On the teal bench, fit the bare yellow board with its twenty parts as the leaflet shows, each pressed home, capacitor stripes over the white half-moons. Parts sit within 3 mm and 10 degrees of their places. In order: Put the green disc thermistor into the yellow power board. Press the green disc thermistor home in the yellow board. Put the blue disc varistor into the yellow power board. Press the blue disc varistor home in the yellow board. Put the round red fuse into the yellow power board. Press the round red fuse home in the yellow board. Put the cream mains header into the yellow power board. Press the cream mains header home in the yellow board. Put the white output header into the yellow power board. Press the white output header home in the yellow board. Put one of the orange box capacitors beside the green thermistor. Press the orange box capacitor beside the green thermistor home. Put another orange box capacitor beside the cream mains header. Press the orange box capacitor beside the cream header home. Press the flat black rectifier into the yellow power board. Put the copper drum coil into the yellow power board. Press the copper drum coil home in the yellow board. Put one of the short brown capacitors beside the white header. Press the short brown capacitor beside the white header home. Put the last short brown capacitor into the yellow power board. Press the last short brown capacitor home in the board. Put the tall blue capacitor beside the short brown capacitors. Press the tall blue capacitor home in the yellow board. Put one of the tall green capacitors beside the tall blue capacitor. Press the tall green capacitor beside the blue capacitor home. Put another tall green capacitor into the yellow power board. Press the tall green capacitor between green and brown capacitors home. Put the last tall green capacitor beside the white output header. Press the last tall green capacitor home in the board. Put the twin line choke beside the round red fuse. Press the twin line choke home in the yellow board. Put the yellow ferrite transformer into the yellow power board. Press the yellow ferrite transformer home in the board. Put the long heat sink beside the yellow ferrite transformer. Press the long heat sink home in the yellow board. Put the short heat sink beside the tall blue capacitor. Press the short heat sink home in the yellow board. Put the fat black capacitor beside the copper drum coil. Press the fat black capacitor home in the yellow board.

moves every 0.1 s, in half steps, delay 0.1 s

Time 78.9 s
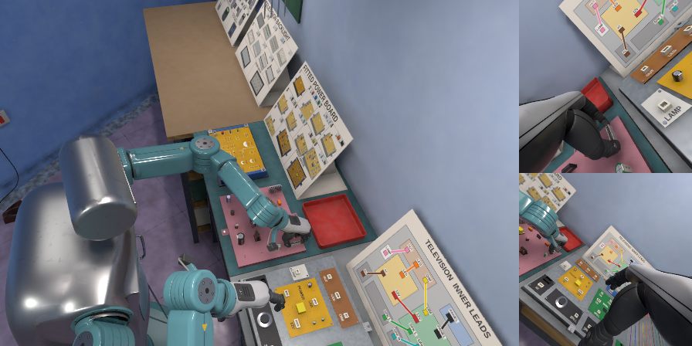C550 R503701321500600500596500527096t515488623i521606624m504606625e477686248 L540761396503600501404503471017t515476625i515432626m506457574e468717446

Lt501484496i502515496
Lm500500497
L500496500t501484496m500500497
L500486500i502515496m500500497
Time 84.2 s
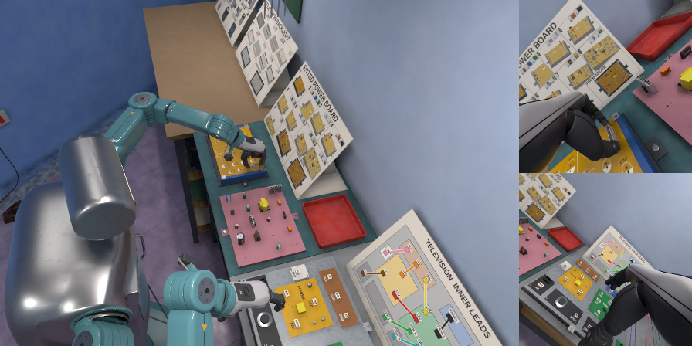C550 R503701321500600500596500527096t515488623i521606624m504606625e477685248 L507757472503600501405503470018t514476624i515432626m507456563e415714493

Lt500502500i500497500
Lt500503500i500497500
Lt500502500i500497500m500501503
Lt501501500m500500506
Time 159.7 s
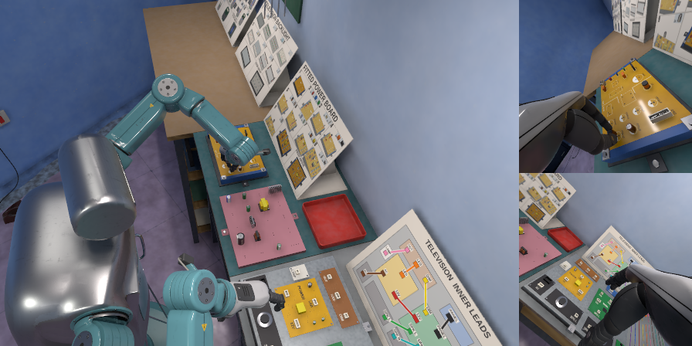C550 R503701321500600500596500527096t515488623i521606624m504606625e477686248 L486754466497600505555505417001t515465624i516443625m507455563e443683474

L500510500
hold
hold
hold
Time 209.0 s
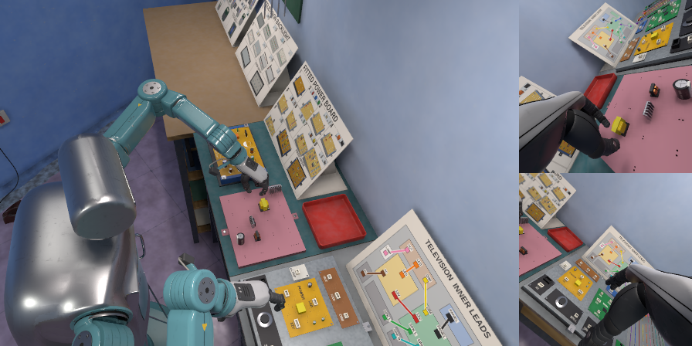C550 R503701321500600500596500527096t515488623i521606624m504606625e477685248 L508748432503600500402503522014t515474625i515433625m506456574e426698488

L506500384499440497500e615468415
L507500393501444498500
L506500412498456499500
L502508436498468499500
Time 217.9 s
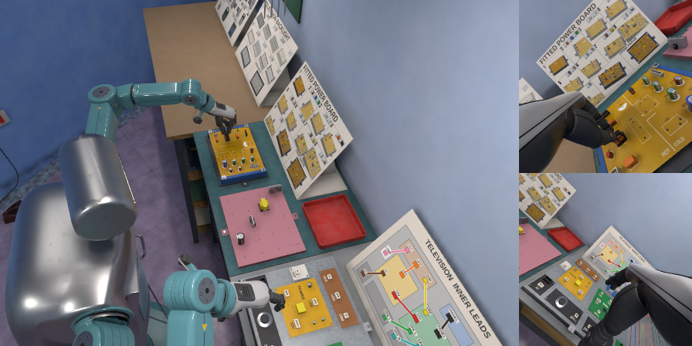C550 R503701321500600500596500527096t515488623i521606624m504606625e477686248 L481750507504600501404504472000t515461625i517450625m506457574e384708493

L500516500t500491497i501508497
L500520500t501489497i502509497m500500497
L499524502m500500497
Lm500500497
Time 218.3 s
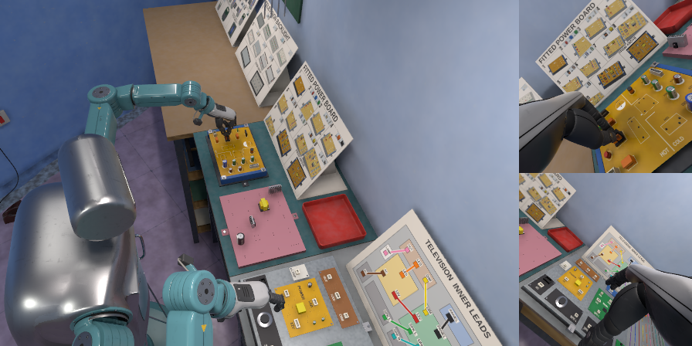C550 R503701320500600500596500527096t515488623i521606624m504606625e477686248 L481752507505600502404505472000t515461625i517451625m506457572e384708493

L499522502t501489497m500500497
hold
Lm500499498
hold
L499516502
L499506502
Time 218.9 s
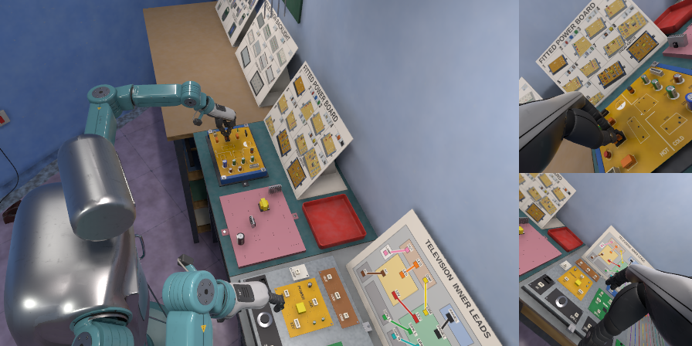C550 R503701320500600500596500527096t515488623i521606624m504606625e477686248 L481752507505600502404506472000t515462625i518452625m506456567e384708493

L502494496499504502500t501492497i500504498
L505482487499508502500t500504499i498491501m500501503
L515476467500520500500t500517500i497479502m500500505
L527480440500536500500t500521500i497472501m500500506
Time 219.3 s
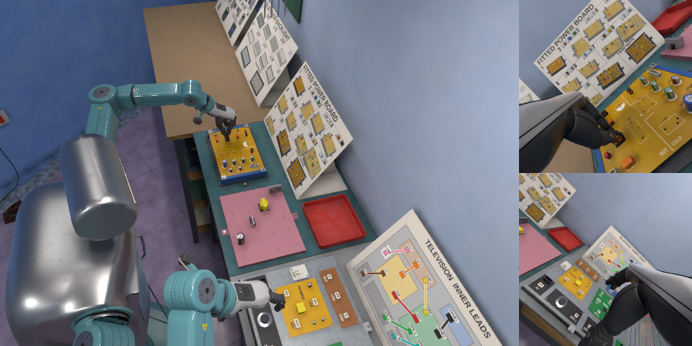C550 R503701321500600500596500527096t515488623i521606624m504606625e477686248 L481750506504600501403504475000t515462625i517451625m506456568e384708494

L539490414500550500500
L546496398500560500500i500488498e553482507
L550498389499566502500i500496499e565476505
L551498385499568502500e578474499
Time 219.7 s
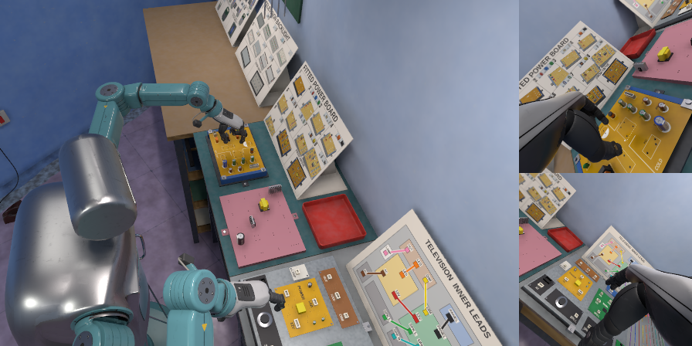C550 R503701321500600500596500527096t515488623i521606624m504606625e477685248 L489747489504600500400504508027t515482625i515424626m506456574e392706495

L553502386500568500500
L553502386500568500500
L551500385500568500500
L551500385499568502500e610492469
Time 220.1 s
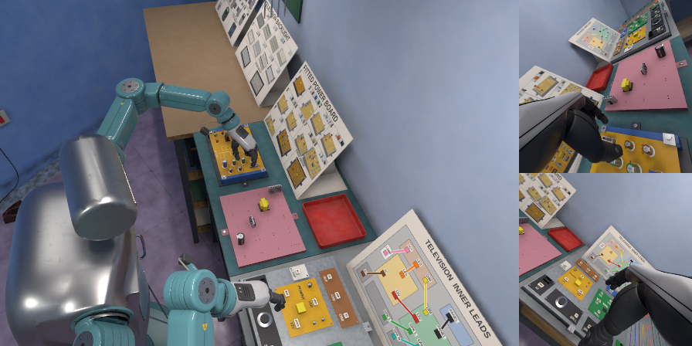C550 R503701321500600500596500527096t515488623i521606624m504606625e477686248 L500747465503600499416503555029t515483625i515423625m506456574e410701493

L550502389498566499500e612494459
L547500396498562499500e607496451
L539500410500552500500
L531502430500540500500
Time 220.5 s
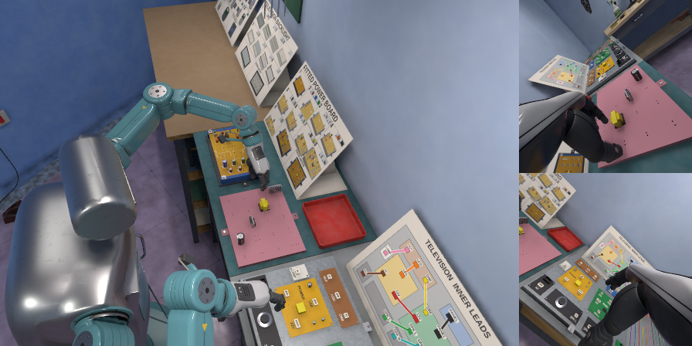C550 R503701321500600500596500527096t515488623i521606624m504606625e477685248 L511747442501600497451503587029t515483625i515423625m506456574e433700485

L520504456500526500500
L508502481500512500500
L502500496
hold
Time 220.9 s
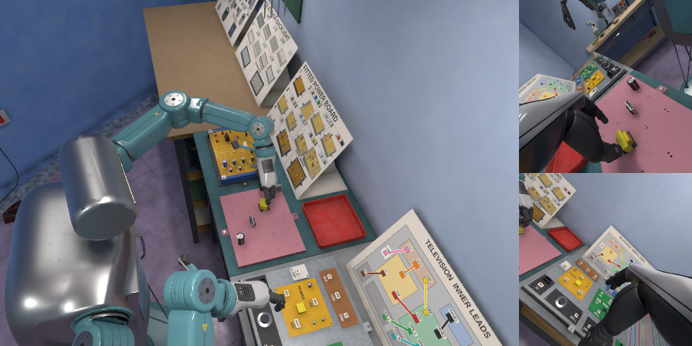C550 R503701321500600500596500527096t515488623i521606624m504606625e477685248 L515748431500600497471503596029t515483625i515423625m506456574e444701478

hold
L502518501
L501536503
L499542502
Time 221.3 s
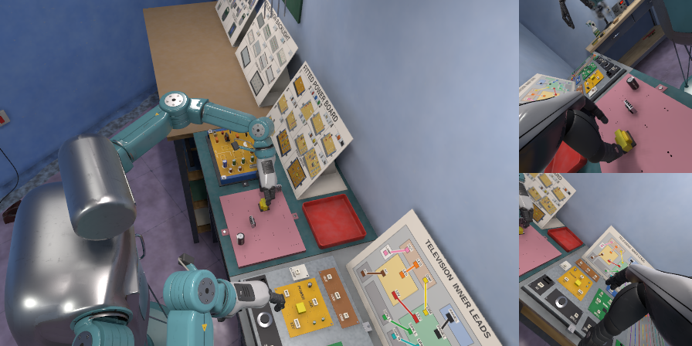C550 R503701321500600500596500527096t515488623i521606624m504606625e477685248 L515750431500600498471502596029t515483625i515423625m506456574e444702478

L500536500
L500530500
L500522500
L500512500
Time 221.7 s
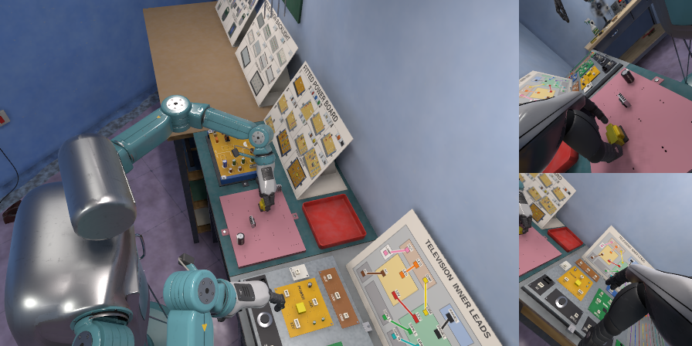C550 R503701321500600500596500527096t515488623i521606624m504606625e477685248 L515757431500600497470503595029t515483625i515423625m506456574e444706479

hold
hold
Lt500493500i500505500
hold
Lt500493499i500505500
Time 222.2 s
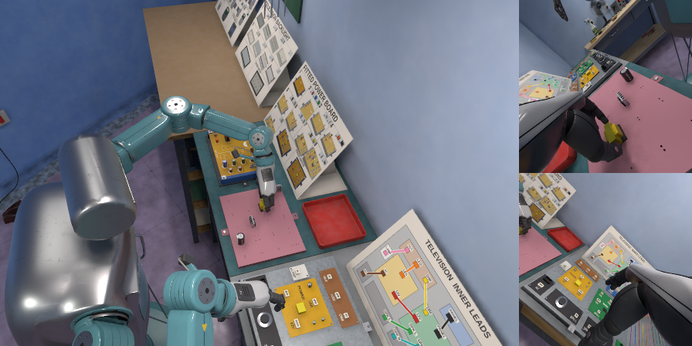C550 R503701321500600500596500527096t515488623i521606624m504606625e477685248 L515758431500600497470503595024t515480625i515426625m506456574e444706479

Lt500494499i500505500
Lt500499500i500505500
Lt500497499i500503499
Lt501491498i501509498m500500498
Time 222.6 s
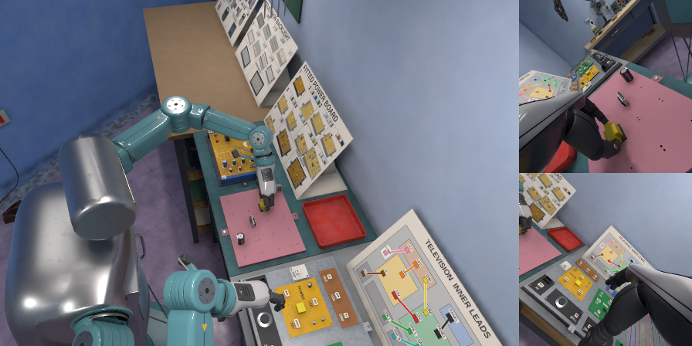C550 R503701321500600500596500527096t515488623i521606624m504606625e477685248 L515758431500600497470503595020t515477625i515429626m506456574e444706479

Lt502484496i502513496m500500497
L500496500t502484496i502514496m500500497
L500486500i502515496m500500497
L500472500m500500497e497480501
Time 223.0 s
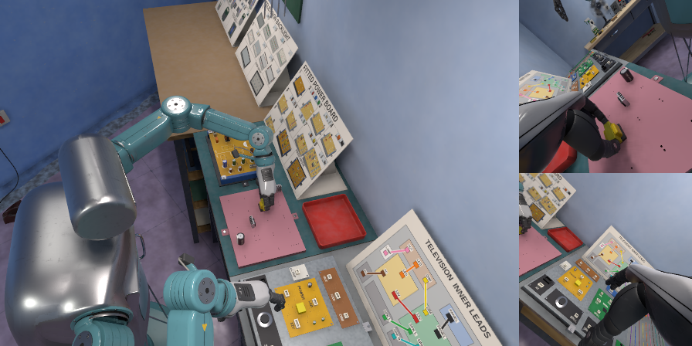C550 R503701321500600500596500527096t515488623i521606624m504606625e477685248 L515758431500600497470502596018t515476624i515430625m506456571e444706479

L500458500m500500497
L500462500m500500497
hold
L500496500m500500497
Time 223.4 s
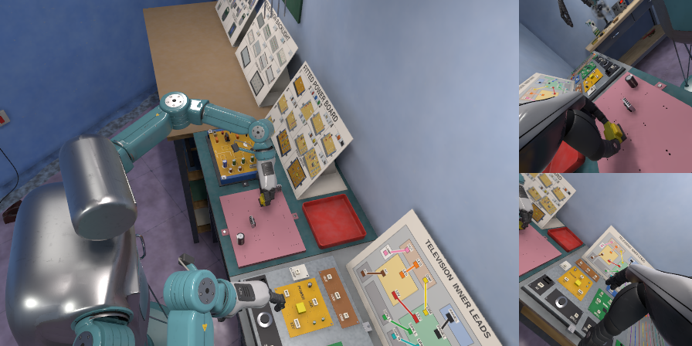C550 R503701321500600500596500527096t515488623i521606624m504606625e477686248 L515750431500600497470503595018t515476624i515430625m506456567e444702479

L500500500
Lm500500497
L499496502500498500500
L495484511500482500500
L491472522500464500500
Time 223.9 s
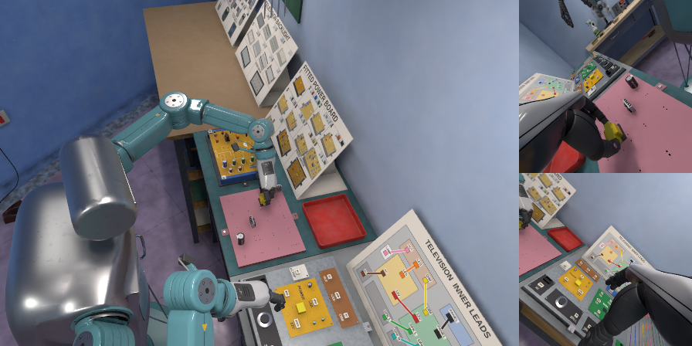C550 R503701321500600500596500527096t515488623i521606624m504606625e477686248 L515750431500600497470503595018t515476624i515430625m506456564e444702479

L484472534501446498500
L483480543500434500500e431472537
L482488544500428500500e431472532
L482492544500426500500e436474526
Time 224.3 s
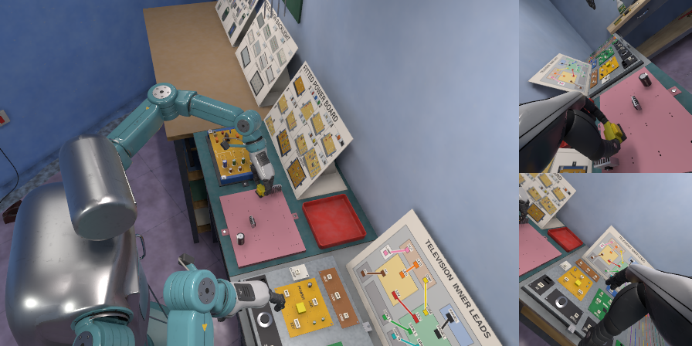C550 R503701321500600500596500527096t515488623i521606624m504606625e477686248 L513745438501600498438502579018t515476624i515430625m506456563e433698485

L480494544498426499500e442478520
L479494546498426499500
L479498546500426500500
L482500544499424502500
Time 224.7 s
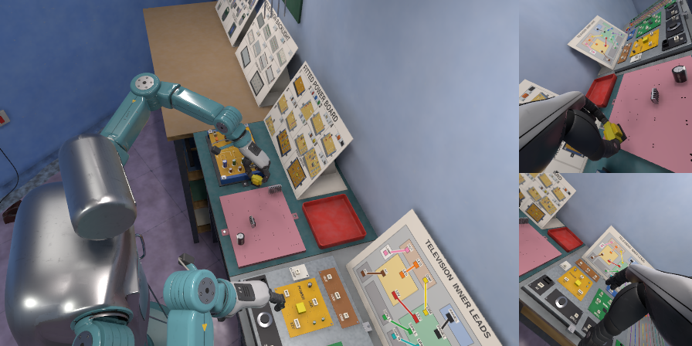C550 R503701321500600500596500527096t515488623i521606624m504606625e477685248 L508744448503600499407503536018t515476624i515430625m506456563e420693490

L484500545500424500500
L484498545500426500500
L481500546500426500500e500484496
L482500544500426500500e509484493
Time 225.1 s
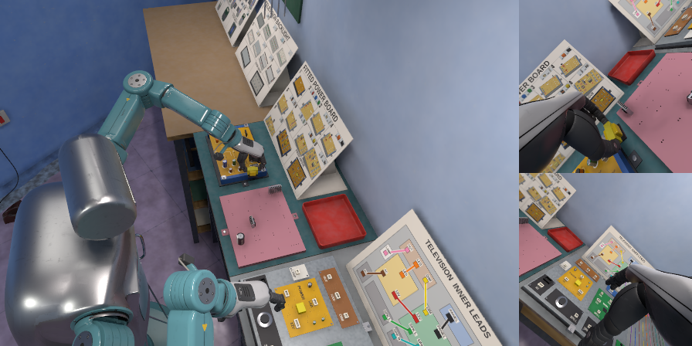C550 R503701321500600500596500527096t515488623i521606624m504606625e477685248 L504744457503600500402503483018t515476624i515430625m506456563e416692491

L482500544502426501500e519486490
L482500544501424503500
L482500544499424502500
L483500547499426502500
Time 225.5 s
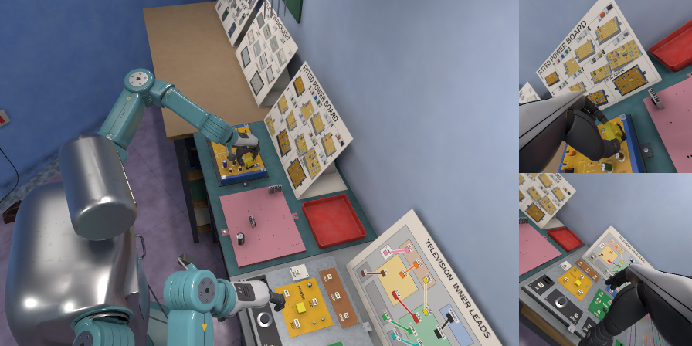C550 R503701321500600500596500527096t515488623i521606624m504606625e477685248 L500744467502600502425503434018t515476624i515430625m506456563e419689489

L483500547502426501500e532488485
L482500544502426501500e533486483
L482502544499426502500e532494485
L482506544499426502500e535498484
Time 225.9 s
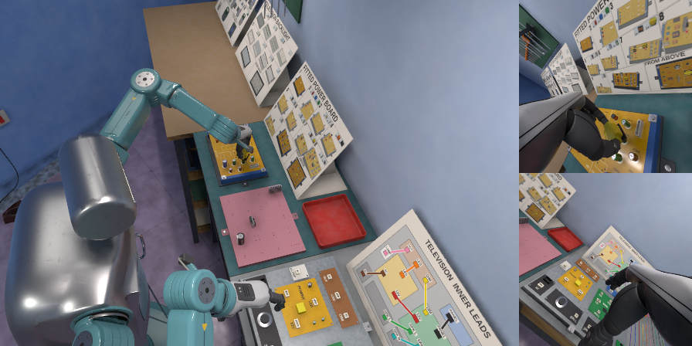C550 R503701321500600500596500527096t515488623i521606624m504606625e477685248 L497744477502600502469503405018t515476624i515430625m506456563e424687487

L483510543502426501500
L483516541502432501500
L489528528500456500500
L495536511499480502500
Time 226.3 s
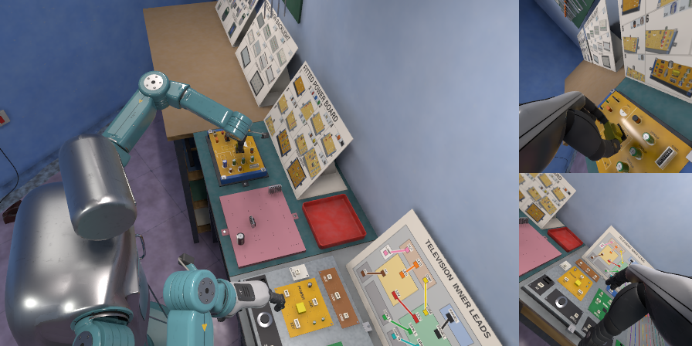C550 R503701321500600500596500527096t515488623i521606624m504606625e477685248 L493746486500600503522502402018t515476624i515430625m506456563e430688484

L499532502
L500522500
L500514500
L500510500
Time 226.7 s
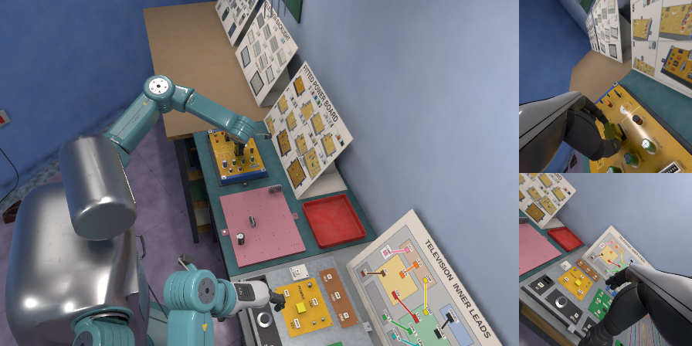C550 R503701321500600500596500527096t515488623i521606624m504606625e477686248 L492752487499600502530502405018t515476624i515430625m506456563e432691484

hold
hold
L500504500500500500500
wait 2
L500504500500490500500
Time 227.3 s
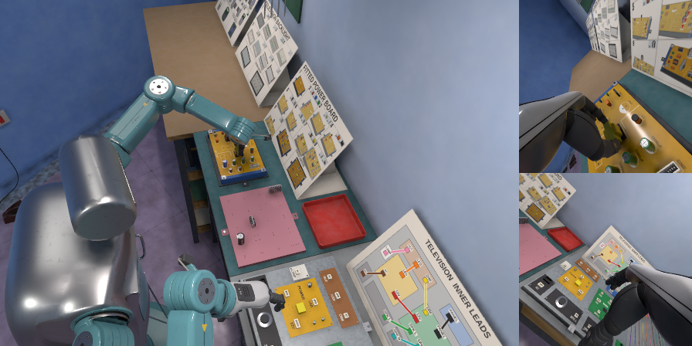C550 R503701321500600500596500527096t515488623i521606624m504606625e477686248 L492753487499600503530503405018t515475624i515430625m506456563e433692484

L500502500500484500500
L500502500500510500500
L500502500500538500500e473492513
hold
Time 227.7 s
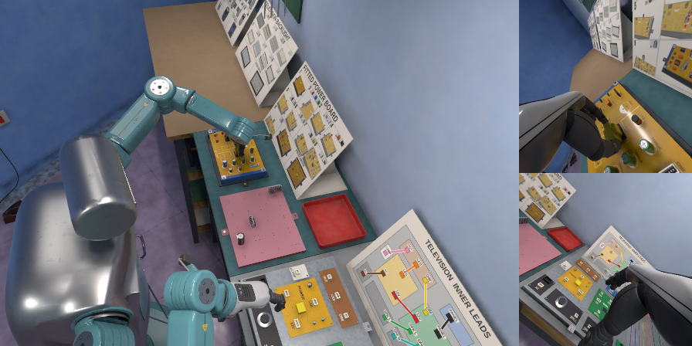C550 R503701321500600500596500527096t515488623i521606624m504606625e477686248 L492753487500600503528503404018t516475624i515430625m506456563e433692484

L500504500499504502500t500485497m500499499
L500504500499486502500
L500504500500482500500
L500504500500488500500
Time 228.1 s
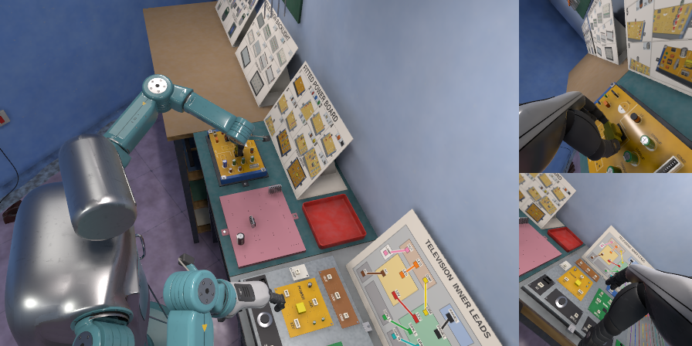C550 R503701321500600500596500527096t515488623i521606624m504606625e477686248 L492753487499600503526503404018t515475624i515430625m506455562e431691485

hold
hold
L500500500
L500494500
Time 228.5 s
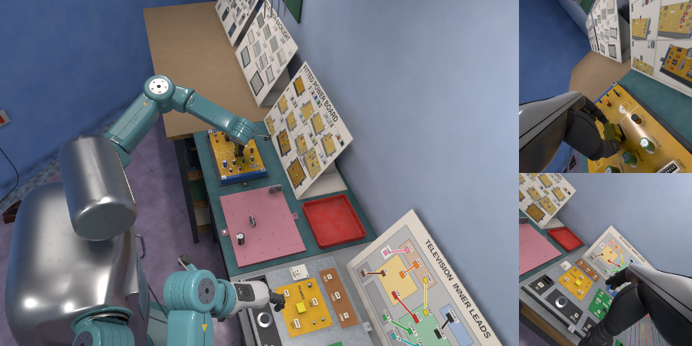C550 R503701321500600500596500527096t515488623i521606624m504606625e477686248 L492753487499600503530503405018t514475624i516430625m506455562e433691484

hold
L497498501
L497504501
L500506500500496500500
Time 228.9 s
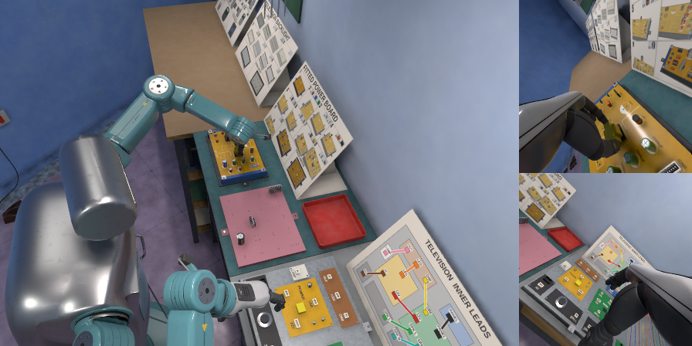C550 R503701321500600500596500527096t515488623i521606624m504606625e477686248 L492752487499600503530503405018t514476624i516430625m506455562e432691484

L500504500500488500500t503484496
L500502500500484500500
L500502500500510500500
L500500500500538500500
